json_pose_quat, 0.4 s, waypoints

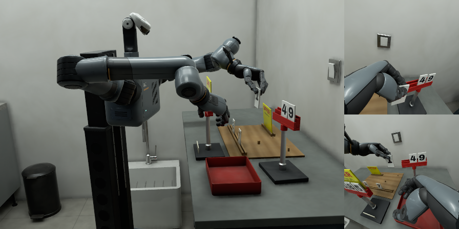R 447 -274 1086, -32 64 -70, 94 30 -15, 40, tips 17 18 124, 26 75 125, 6 75 124, -15 75 121. L 601 -95 1141, 28 -67 -68, -94 -35 -4, 0, tips 17 -38 123, 24 -53 125, 6 -53 124, -13 -52 121. Base. Camera 640 -1351 1384, -28 92 -26, 96 28 -5
{"right": {"position": [0.447, -0.274, 1.086], "rotation": [0.348, -0.566, -0.729, -0.166], "gripper": 0.040, "thumb": [0.017, 0.018, 0.124], "index": [0.026, 0.075, 0.125], "middle": [0.006, 0.075, 0.124], "ring": [-0.015, 0.075, 0.121]}, "left": {"position": [0.601, -0.095, 1.141], "rotation": [0.212, 0.750, -0.528, 0.336], "gripper": 0.000, "thumb": [0.017, -0.038, 0.123], "index": [0.024, -0.053, 0.125], "middle": [0.006, -0.053, 0.124], "ring": [-0.013, -0.052, 0.121]}, "base": [0.000, 0.000, 0.000]}

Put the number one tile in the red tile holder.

{"right": {"gripper": 0.039, "thumb": [0.017, 0.019, 0.123], "index": [0.026, 0.074, 0.125], "middle": [0.006, 0.074, 0.124]}, "left": {"position": [0.667, -0.150, 1.170], "rotation": [0.200, 0.755, -0.520, 0.345], "thumb": [0.020, -0.056, 0.117], "index": [0.023, -0.041, 0.120], "middle": [0.006, -0.050, 0.122], "ring": [-0.013, -0.049, 0.120]}}
